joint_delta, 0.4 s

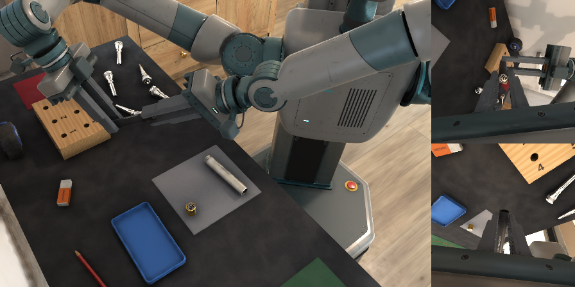R joints 50 113 -32 112 140 -95 107, 309 -497 111, 3 49 -87, -100 7 0, 19. L joints 143 -13 -109 107 -48 -7 -67, 316 -406 154, -6 -87 -49, 20 -49 85, 19. Torso joints 400. Camera 873 -203 738, -65 -8 -75, -15 99 2

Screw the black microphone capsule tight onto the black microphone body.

R500499500499501499499481 L536488473496304470311494
